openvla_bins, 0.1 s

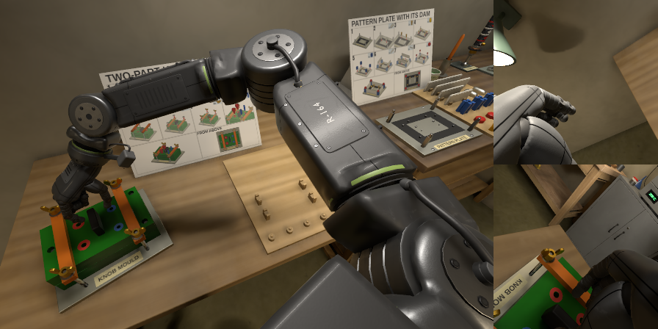R -304 92 458, 0 70 71, -73 49 -48, 23, tips 13 15 104, 12 64 105, 5 37 62, -8 34 56, -18 33 50. L -531 105 164, 0 70 72, 62 56 -55, 81, tips 13 10 103, 18 -89 104, 3 -90 105, -11 -90 102, -24 -88 86. Base. Head -38 46. Camera 537, 0 -70 -72

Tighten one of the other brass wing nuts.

109 125 132 128 130 130 72 128 128 128 128 128 128 128 128 128 128 128 128 128 128 128 128 128 128 128 128 128 255 128 128 128 128 128 128 128 128 128 128 128 128 128 128 128 128 128 128 128 128
